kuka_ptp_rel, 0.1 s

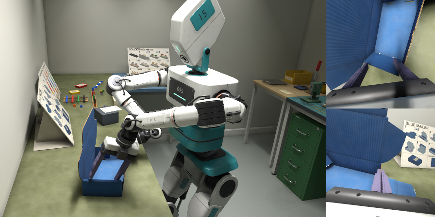R joints 89 5 -136 122 26 -117 150, 457 -138 876, 89 -32 -33, -33 -95 2, 2. L joints 111 34 -122 106 82 -48 -21, 533 110 902, 37 -19 -91, -92 7 -39, 95. Torso joints 343. Base. Camera 819 1014 1564, -47 -80 -36, -87 48 6

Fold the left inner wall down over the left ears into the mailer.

R: PTP_REL {A1 0.01, A2 0.05, A3 -0.04, A4 0.01, A5 -0.04, A6 0.05, A7 0.02}
R: GRIP(0.0)
L: PTP_REL {A1 -0.79, A2 0.66, A3 0.22, A4 0.97, A5 -3.31, A6 0.56, A7 4.95}
